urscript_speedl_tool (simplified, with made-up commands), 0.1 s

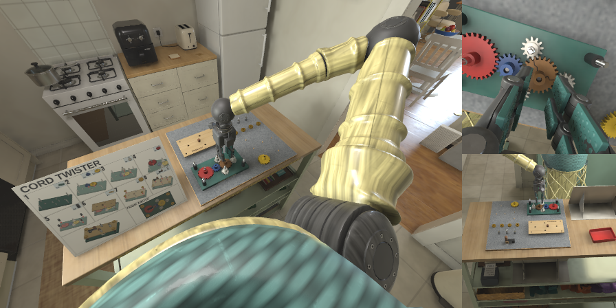R -28 582 495, -1 100 0, 86 0 50, 27. Base. Head -36 50. Camera 1594, 0 76 65, 100 0 0

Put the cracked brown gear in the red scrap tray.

speedl(in_tool([-0.001, 0.002, 0.100, 0.00, 0.00, 0.00]), a=5)
rq_move(192)
set_base([0.000, 0.000, 0.00])
set_head([0.00, 0.00])
